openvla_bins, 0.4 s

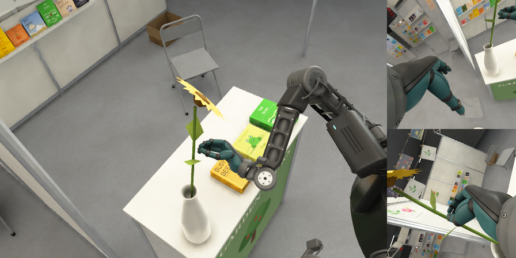R 29 66 1046, -99 -7 -15, -7 -65 76, 1, tips 16 42 121, 21 55 123, 4 59 124, -12 62 122. L 133 352 748, 8 60 80, 94 22 -26, 96, tips 15 12 123, 21 -106 124, 4 -106 125, -13 -107 122. Base. Camera 2452, -10 -63 -77

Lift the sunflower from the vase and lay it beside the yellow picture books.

115 128 125 128 128 128 37 126 112 135 128 138 132 128 133 131 128 128 128 128 128 128 128 128 128 255 128 128 128 128 128 128 128 128 128 128 128 128 128 128 128
